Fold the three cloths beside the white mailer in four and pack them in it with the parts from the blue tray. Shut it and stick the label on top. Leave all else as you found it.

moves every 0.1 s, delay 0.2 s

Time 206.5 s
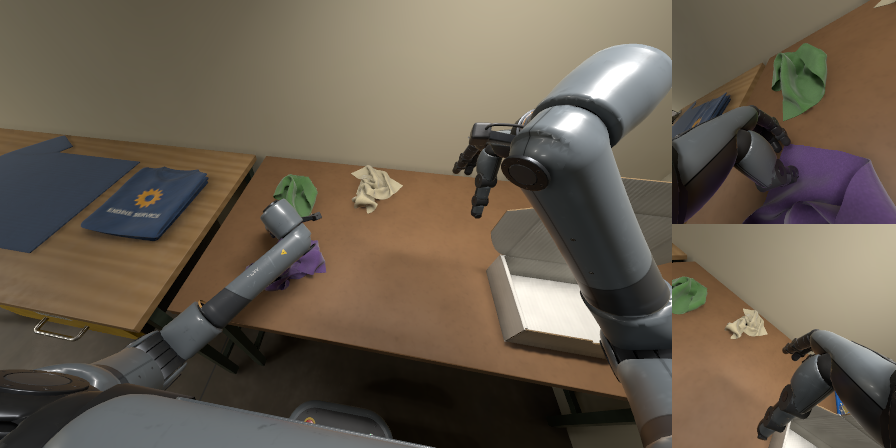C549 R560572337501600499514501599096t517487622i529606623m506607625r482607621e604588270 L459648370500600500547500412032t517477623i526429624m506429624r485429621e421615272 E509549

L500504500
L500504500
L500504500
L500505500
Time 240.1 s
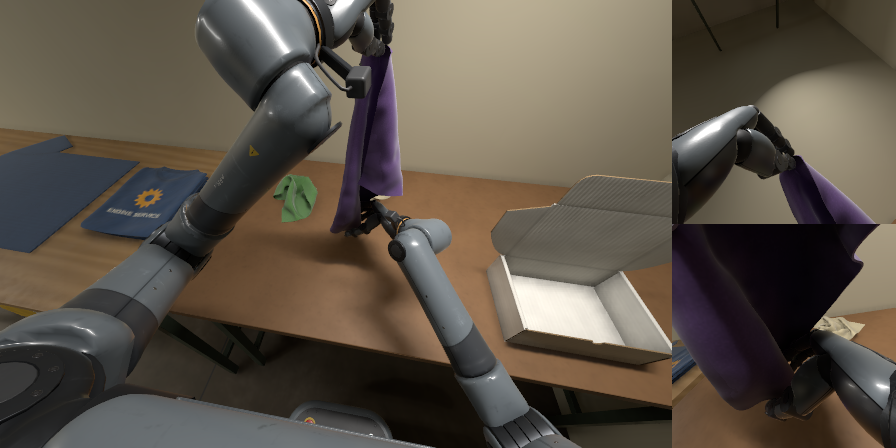C549 R509624361419557511514500599049t517511624i526576625m506577625r485576621e569620248 L514520358545557569469582452000t518463625i524448625m506449626r487453621e431585310 E509549

Rt500505500i500495500m500495500r500495500
Rt500505500i500495500m500495500r500495500
Rt500505500i500495500m500495500r500495500
Rt500506500i500495500m500495500r500495500
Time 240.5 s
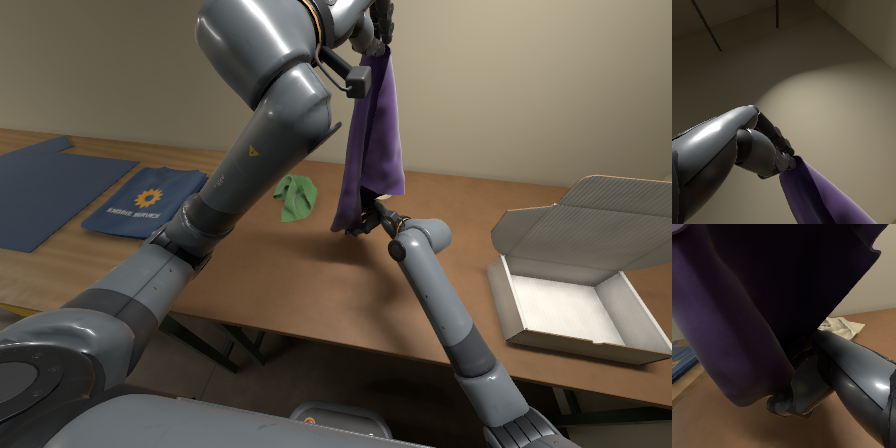C549 R509624361419557511514500599037t517517624i526569625m506570625r485570621e569620248 L514520358545557569469582452000t518463625i524448625m506449626r487453621e431585310 E509549

Rt500506500i500495500m500495500r500495500
Rt500506500i500495500m500495500r500495500
Rt500506500i500495500m500495500r500495500
Rt500506500i499495500m500495500r500495500
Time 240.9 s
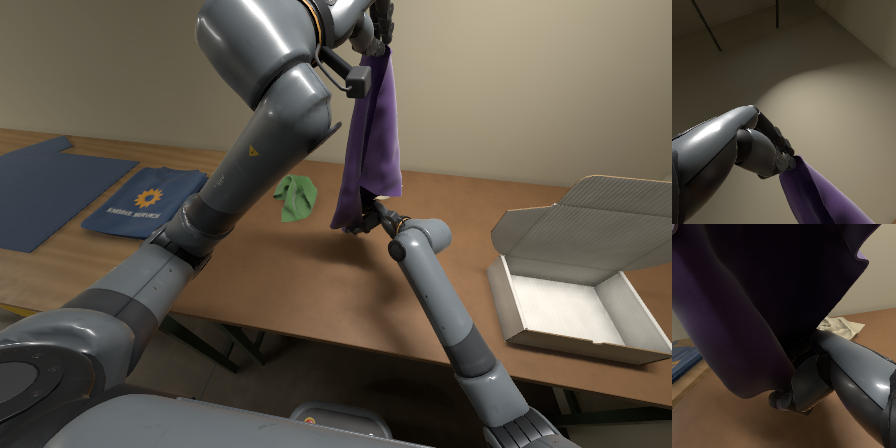C549 R509624361419557511514500599024t517524624i525563625m506564625r486564621e569620248 L514520358545557569469582452000t518463625i524448625m506449626r487453621e431585310 E509549

Rt500506500i499495500m500495500r500495500
Rt500506500i499494500m500495500r500495500
Rt500506500i499494500m500495500r500495500
Rt500506500i499494500m500495500r500495500
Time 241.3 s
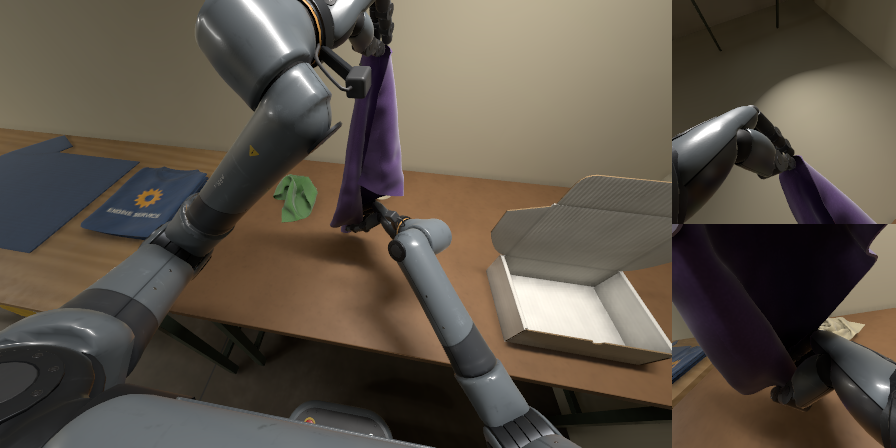C549 R509624361419557511514500599012t517530624i524558625m506559625r486558621e569620248 L514520358545557569469582452000t518463625i524448625m506449626r487453621e431585310 E509549

Rt500506500i499494499m500495500r500494500
Rt500506500i499494499m500494500r501494500
Rt500507500m500494500r500495500
Rt500507499m500495499
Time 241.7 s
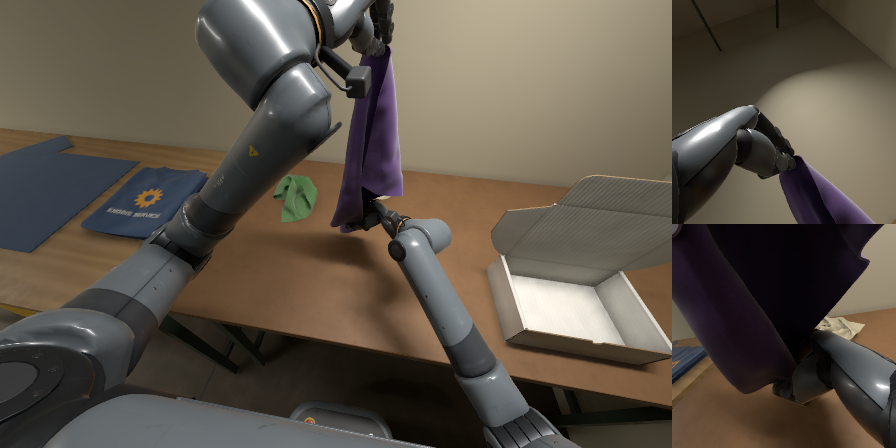C549 R509624361419557511514500599000t517536624i524552625m506553625r487552621e569620248 L514520358545557569469582452000t518463625i524448625m506449626r487453621e431585310 E509549

Rt501517494i499491496m500495497
Rt503528489i499485494m500491495
Rt504536484i498481491m500489494
hold
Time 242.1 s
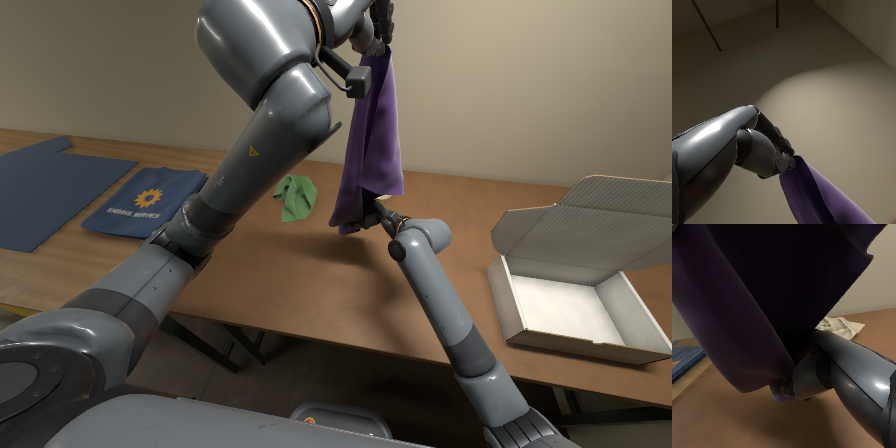C549 R509624361419557511514500599000t516536625i524550625m506549625r487548621e569620248 L514520358545557569469582452000t518463625i524448625m506449626r487453621e431585310 E509549

hold
Rt505533485
hold
hold
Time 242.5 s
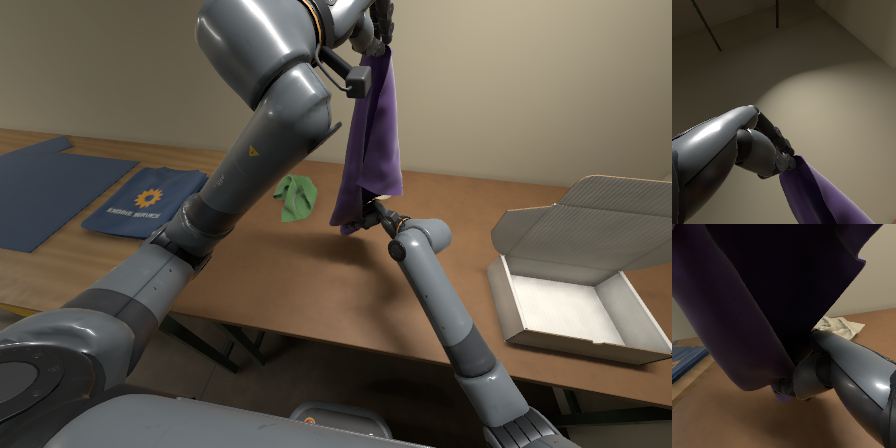C549 R509624361419557511514500599000t516538625i524551625m506549625r487548621e569620248 L514520358545557569469582452000t518463625i524448625m506449626r487453621e431585310 E509549

hold
hold
hold
hold
